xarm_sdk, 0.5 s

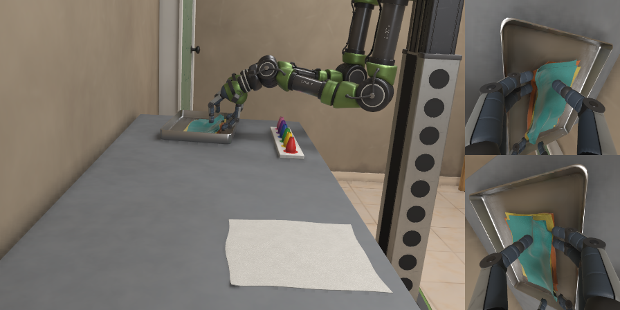R 576 -91 53, 42 0 -91, -91 5 -42, 31, tips 0 -24 146, 12 23 146, -12 23 147. L 576 103 55, 42 0 -91, 90 5 42, 31, tips 0 24 146, 12 -23 147, -12 -23 147. Base. Camera 423 1654 397, 6 -96 -28, -100 -8 5
right.set_servo_cartesian([576.4, -91.1, 53.5, -155.4, 1.2, -92.7])
right.set_gripper_position(207)
right.move_thumb(0.0, -24.5, 145.6)
right.move_index(11.5, 23.3, 146.5)
right.move_middle(-11.5, 23.3, 146.8)
left.set_servo_cartesian([576.2, 103.0, 55.1, 155.0, 1.5, 92.7])
left.set_gripper_position(206)
left.move_thumb(0.0, 24.4, 145.7)
left.move_index(11.5, -23.2, 146.8)
left.move_middle(-11.5, -23.3, 146.7)
base.move(0.0, 0.0, 0.0)

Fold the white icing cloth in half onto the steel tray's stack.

right.set_servo_cartesian([564.5, -90.8, 89.1, -155.4, 1.2, -92.7])
right.set_gripper_position(296)
right.move_thumb(0.0, -31.4, 145.6)
right.move_index(11.5, 30.2, 146.5)
right.move_middle(-11.5, 30.2, 146.8)
left.set_servo_cartesian([564.5, 102.9, 90.5, 155.0, 1.5, 92.7])
left.set_gripper_position(295)
left.move_thumb(0.0, 31.3, 145.7)
left.move_index(11.5, -30.2, 146.8)
left.move_middle(-11.5, -30.2, 146.7)
base.move(0.0, 0.1, 0.0)
